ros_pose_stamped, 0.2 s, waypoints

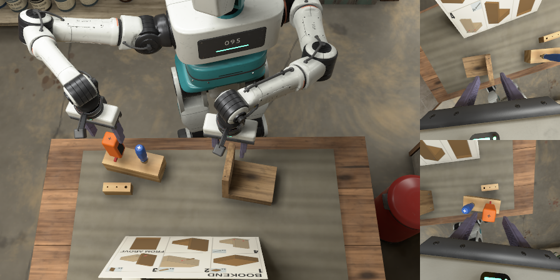R 316 -413 258, 0 0 -100, -47 -88 1, 75. L 452 -83 272, 1 -1 -100, -40 -91 0, 60. Base. Camera 890 -201 1401, -39 6 -92, 22 97 -3
right_pose: {position: {x: 0.3156, y: -0.4130, z: 0.2577}, orientation: {x: 0.970, y: -0.245, z: -0.001, w: 0.003}}
right_gripper: {position: 0.0748}
left_pose: {position: {x: 0.4523, y: -0.0834, z: 0.2724}, orientation: {x: 0.978, y: -0.207, z: 0.004, w: 0.003}}
left_gripper: {position: 0.0597}
base: {forward: 0.0000, left: 0.0000, turn_left: 0.000}

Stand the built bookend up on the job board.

right_pose: {position: {x: 0.3160, y: -0.4129, z: 0.2576}, orientation: {x: 0.970, y: -0.245, z: 0.001, w: 0.002}}
left_pose: {position: {x: 0.4529, y: -0.0826, z: 0.2814}, orientation: {x: 0.978, y: -0.207, z: 0.003, w: 0.010}}
base: {forward: 0.0000, left: 0.0000, turn_left: -0.001}
